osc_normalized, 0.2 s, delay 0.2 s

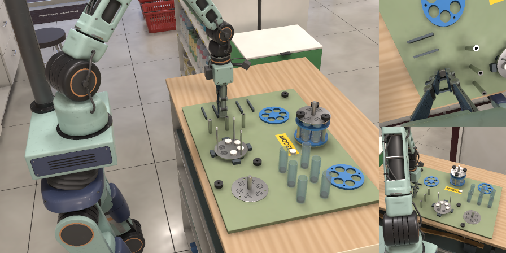R 461 185 37, 0 0 -100, -4 -100 0, 18. Base. Camera 148 -1032 832, 13 82 -56, 98 -20 -7

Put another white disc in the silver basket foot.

[-0.033, -0.145, 0.154, 0.000, 0.000, 0.000, 0.85, 0.000, 0.000, 0.000]
